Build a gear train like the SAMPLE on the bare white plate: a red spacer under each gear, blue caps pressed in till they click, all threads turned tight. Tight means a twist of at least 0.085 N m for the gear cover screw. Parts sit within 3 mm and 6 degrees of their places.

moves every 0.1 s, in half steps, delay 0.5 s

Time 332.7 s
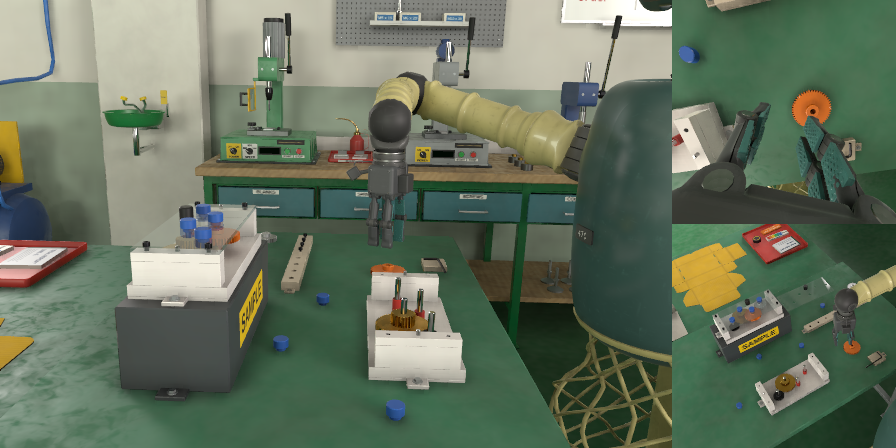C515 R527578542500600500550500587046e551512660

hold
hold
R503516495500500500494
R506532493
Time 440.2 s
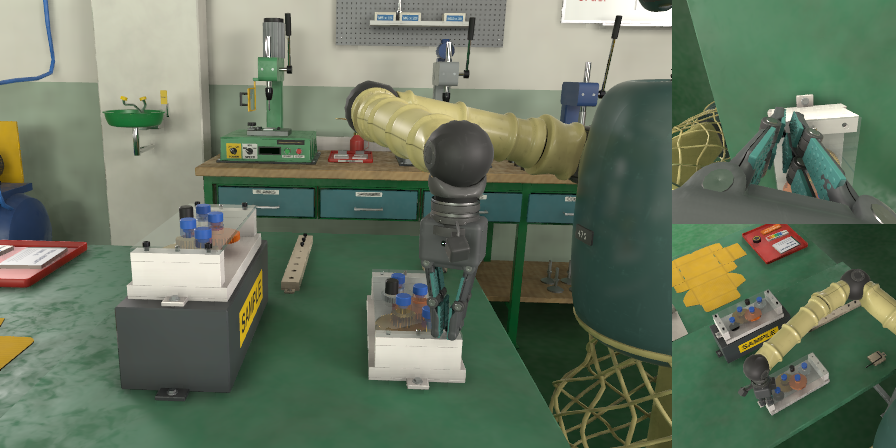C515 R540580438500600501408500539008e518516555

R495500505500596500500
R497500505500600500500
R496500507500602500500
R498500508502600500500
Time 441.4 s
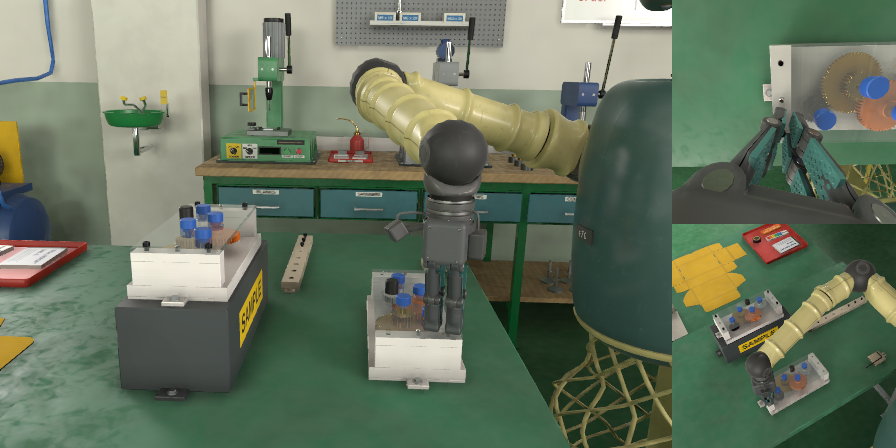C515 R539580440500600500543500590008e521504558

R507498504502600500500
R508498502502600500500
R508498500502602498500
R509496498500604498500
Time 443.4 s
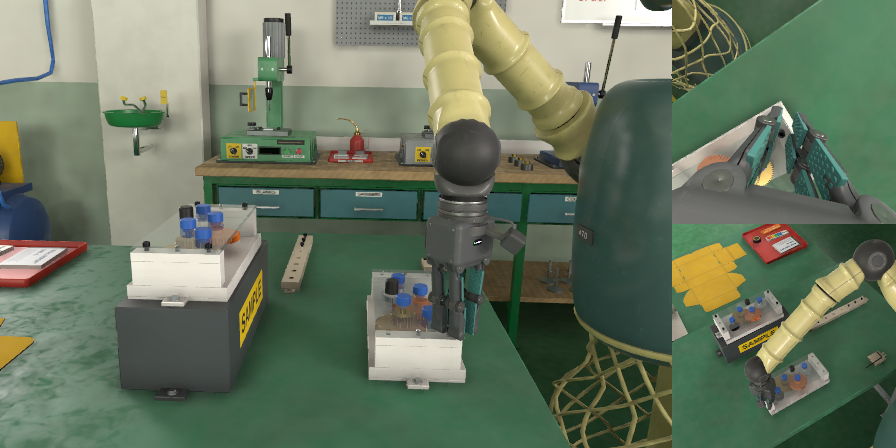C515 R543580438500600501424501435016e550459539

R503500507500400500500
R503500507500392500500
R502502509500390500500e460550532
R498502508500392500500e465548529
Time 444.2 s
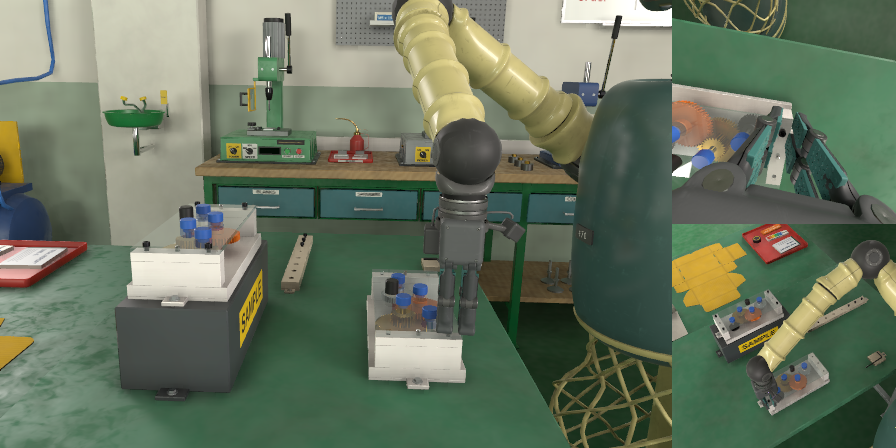C515 R543580440500600501505501400016e537473549

R493502503500398500500
R494500501500400500500
R492500500500400500500
R492502498500400500500
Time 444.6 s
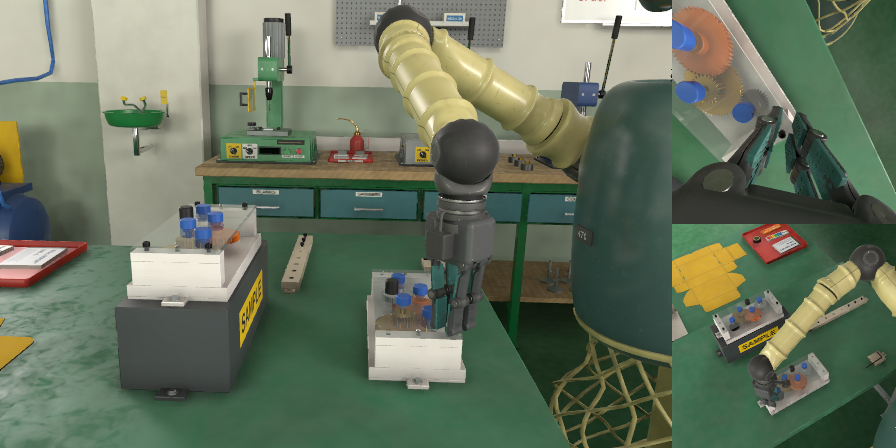C515 R543580441500600501570501428016e531482553

R495500497500400500500
R495500495500400502500
R497500493500400500500
R497502493500400500500
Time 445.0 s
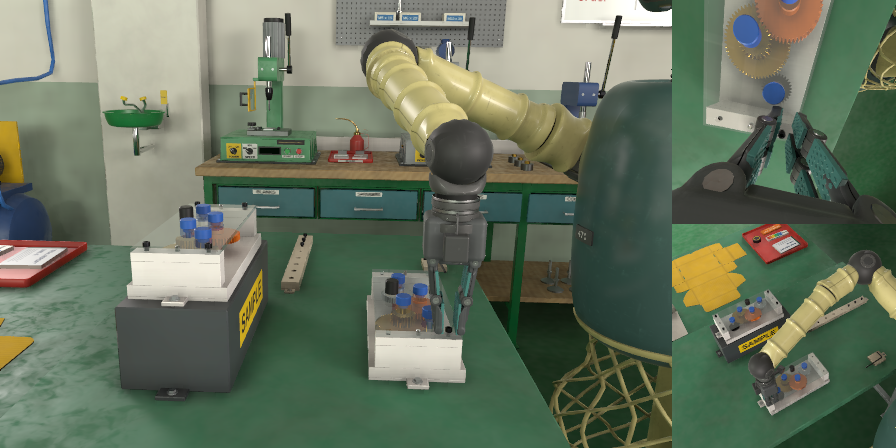C515 R541580442500600500600500499016e525493557

R498502491500398500500
R500500492500398500500
R502500492500400500500
R502500492498400500500
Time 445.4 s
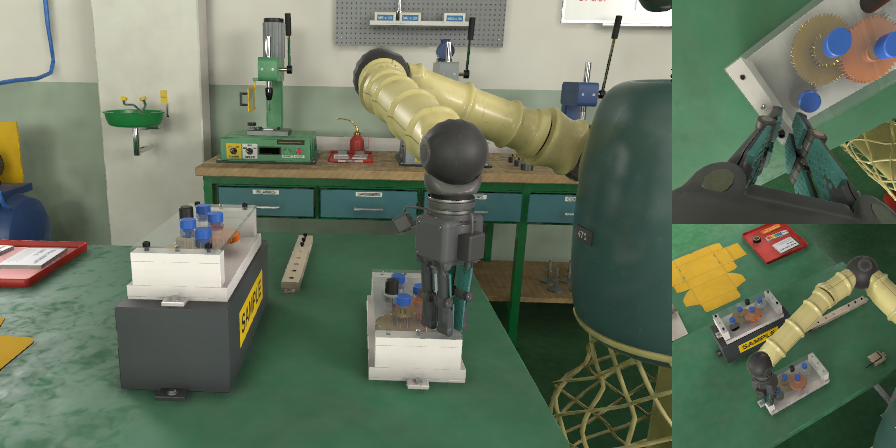C515 R539580441500600500565500576016e521503558

R503502495498400500500
R503500495500400502500
R505500495500408500500e495526493
R507500495500424500500
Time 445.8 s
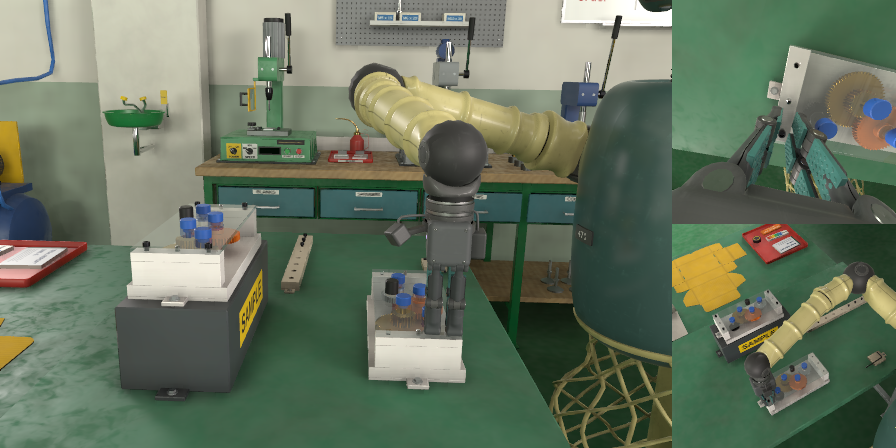C515 R539580439500600501502499600016e520508557

R505500497500446500484
R502500500500474500500
hold
hold
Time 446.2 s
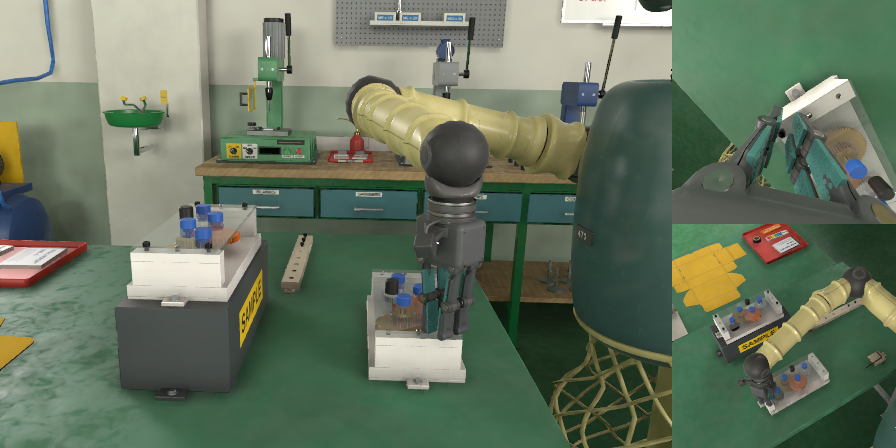C515 R539580438500600500432500573016e519514556

R500500500500514500500
R500500500500538500500
R498500502500562500500
R497500503500582500500
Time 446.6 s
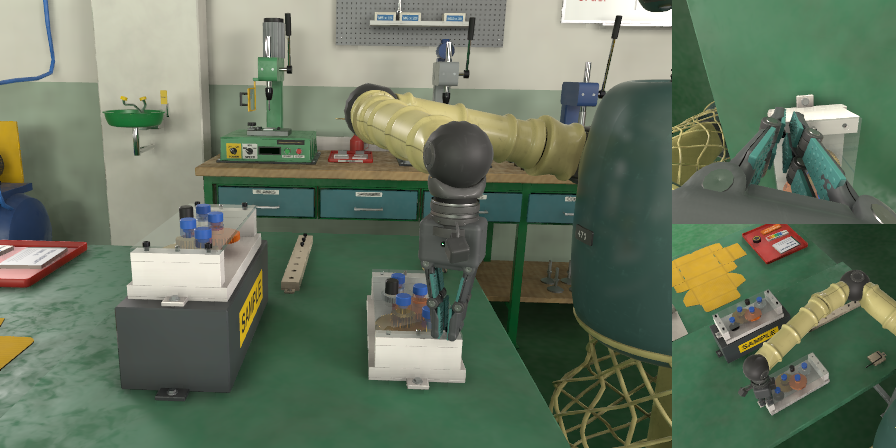C515 R540580437500600501408500539008e518517555

R497500505500596500500
R497500505502600500500e503482503
R498500508502600500500
R498500508500600500500
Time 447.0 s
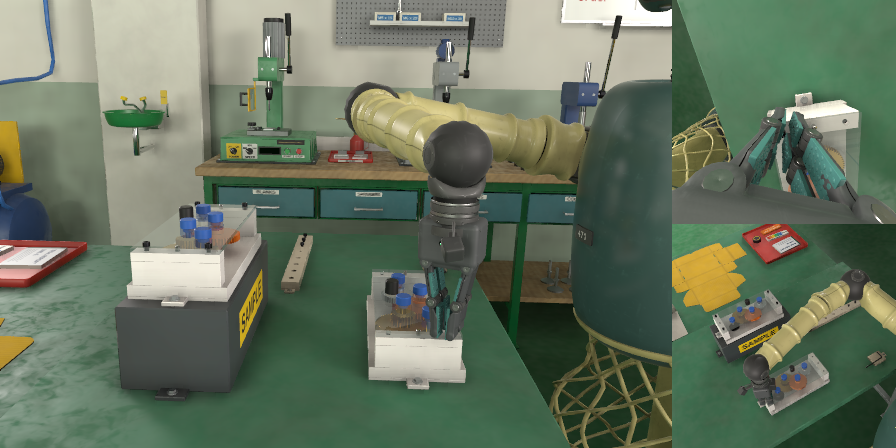C515 R540580438500600501414500551008e518516555

R500500508500600500500
R502500509502600500500
R502500509502600500500
R505500507502598500500
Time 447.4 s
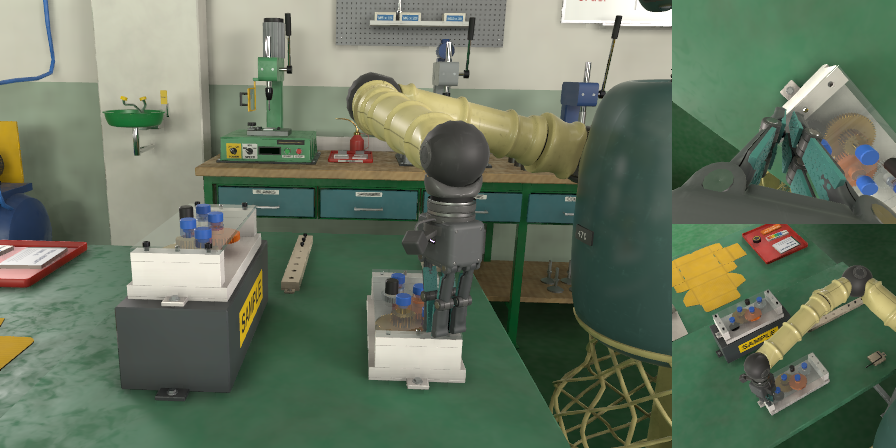C515 R539580439500600500467500594008e519512557

R505500507502598498500
R507498506502600498500
R507498506502600500500
R507498504502600500500
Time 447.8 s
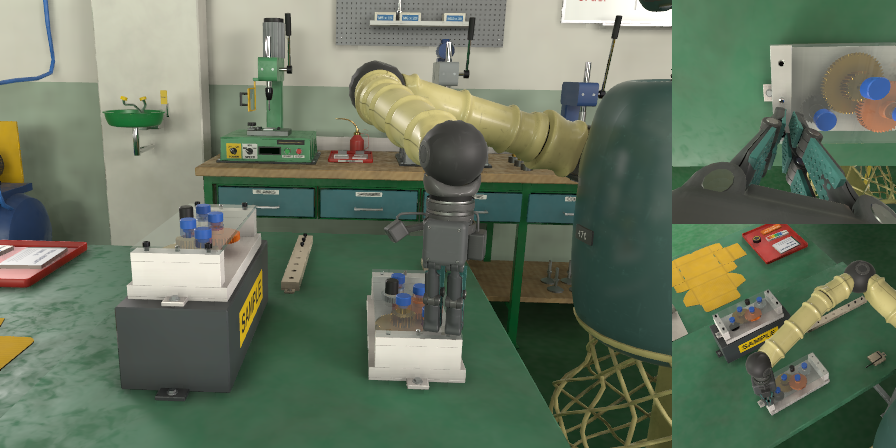C515 R539580440500600500542500591008e521505558

R508498502502600500500
R508498502502600500500
R508498500502602500500
R509498498502604500500
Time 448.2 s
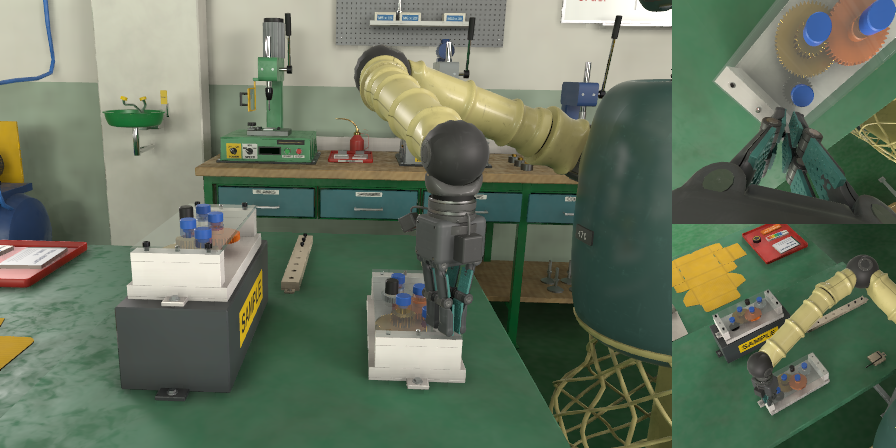C515 R540580441501600500593499536008e523498558

R507498497502604500500
R507498495500604500500
R505498495500606500500
R504496493502608498500
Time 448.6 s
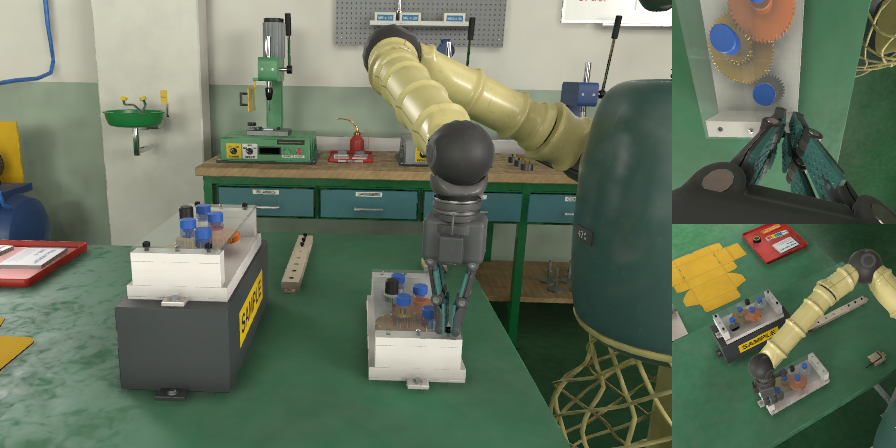C515 R542580441500600500592500461008e527488555

R502496492502610498500
R500496492500610500500
R499496494500594502500
R499496496502570502510
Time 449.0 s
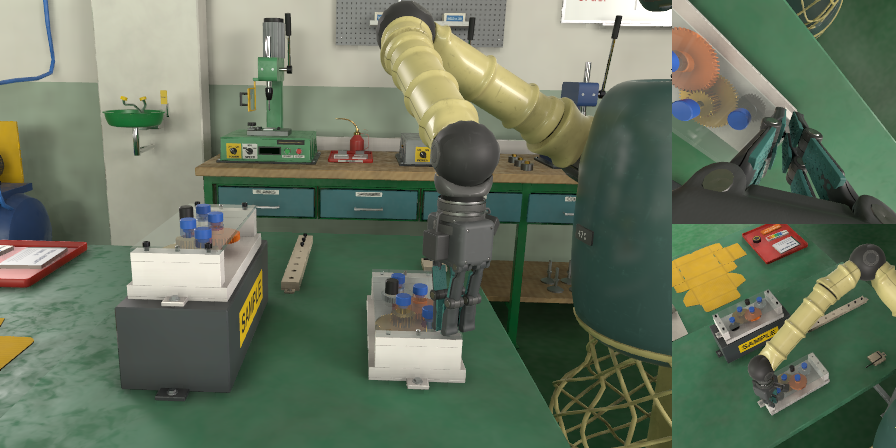C515 R543581440500600500526500403008e536474549

R498496498502542500508
hold
hold
hold
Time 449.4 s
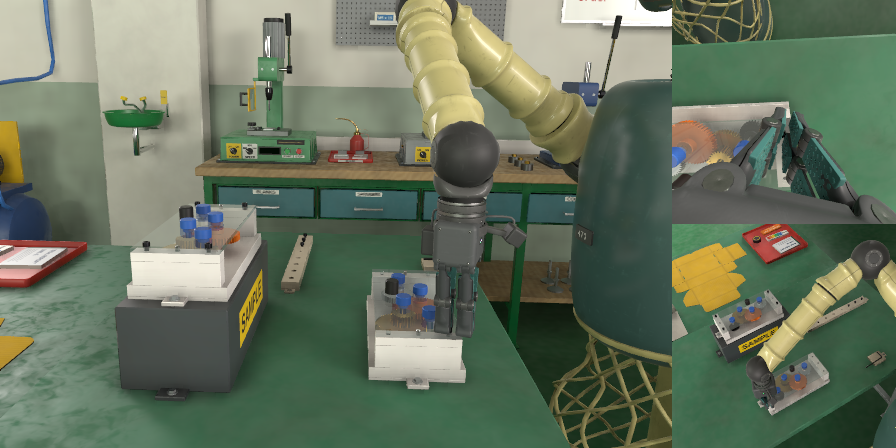C515 R543581438501600500454501411008e543466544

R502500498
hold
hold
R502500500500476500500
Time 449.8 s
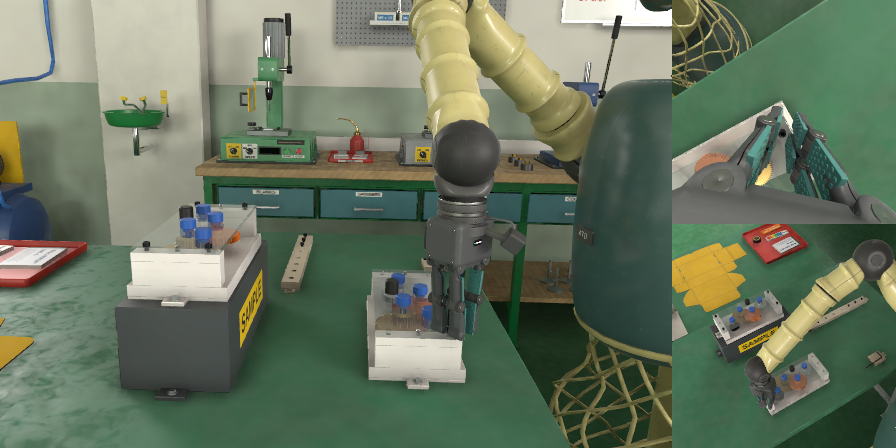C515 R543580438500600501426501432016e548461541

R503500503500450500500
R503500507500428500500
R502500509500410500500
R501502506498402500500
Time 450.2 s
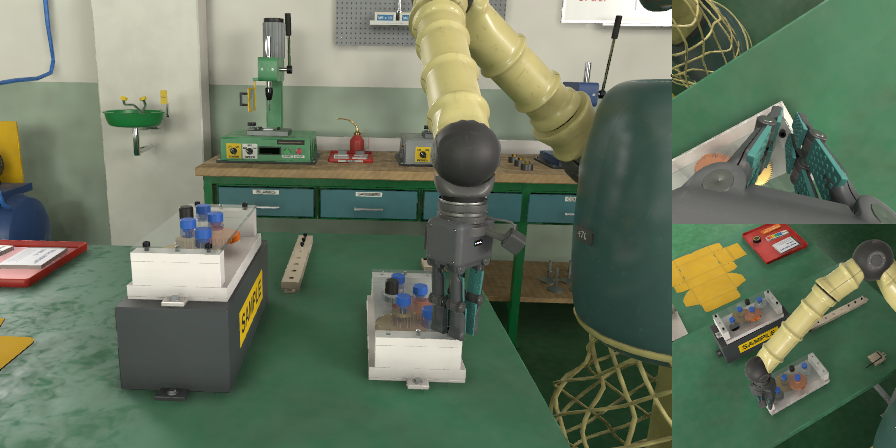C515 R543580438500600501426501432016e548461540

R501502506498402500500
R500502508500402500500
R498500508500404500500
R497500505500420500500
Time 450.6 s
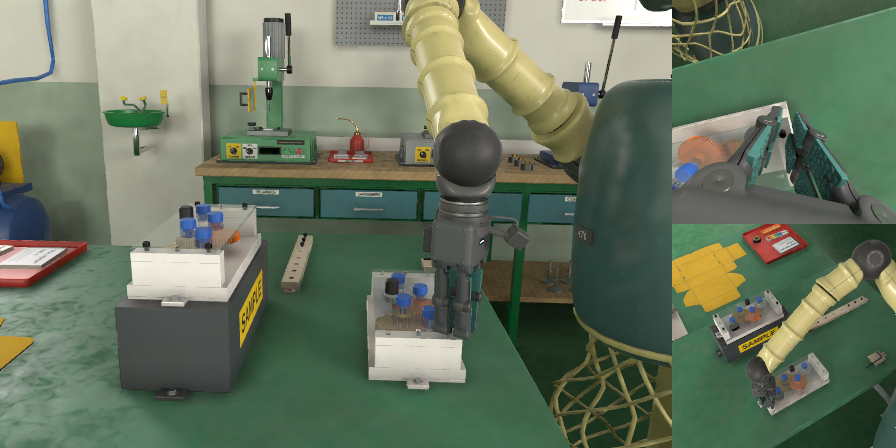C515 R543580438500600501454501411016e543466544

R497502503500440500484
R500502500500468500500
hold
hold
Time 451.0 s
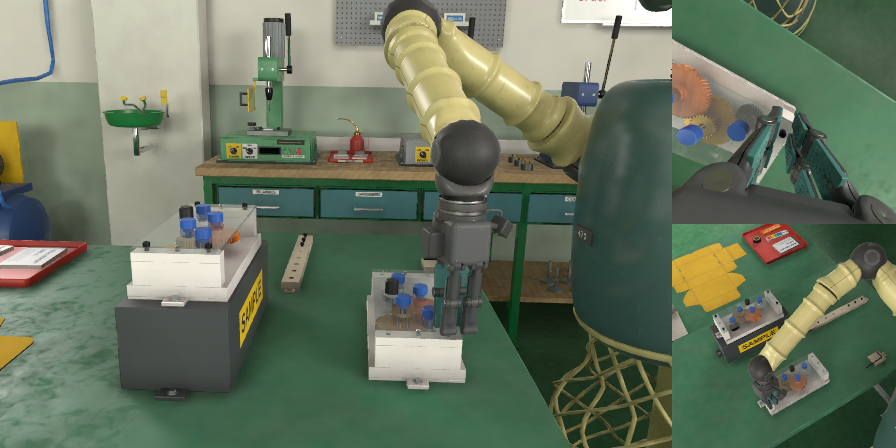C515 R543580440500600500527500404016e534477551

R500498500500504500500
R502498500500524500500
R502498498500548500500
R503498495502572500500
